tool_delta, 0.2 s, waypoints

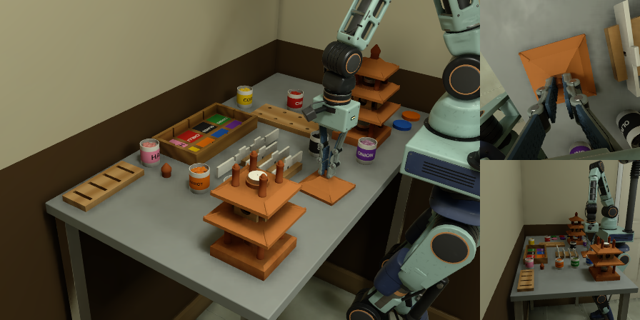R 240 688 1150, 0 100 -1, -76 0 65, 11. Base. Camera 748, 2 51 86, 100 -4 0

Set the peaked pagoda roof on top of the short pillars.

R501501488500500500495
